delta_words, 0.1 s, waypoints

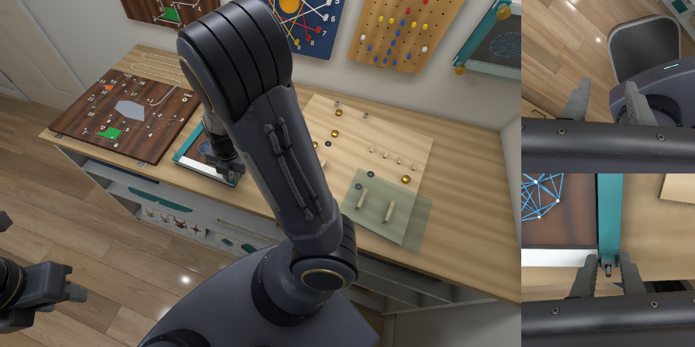R -87 642 389, 0 100 0, 95 0 -32, 26. L -327 469 43, 0 100 0, 96 0 28, 40. Base. Head -36 58. Camera 690, 0 85 53, 100 0 0

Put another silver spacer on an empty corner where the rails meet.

R up 2 tipaway 0 L right 0 B500500501 E505497
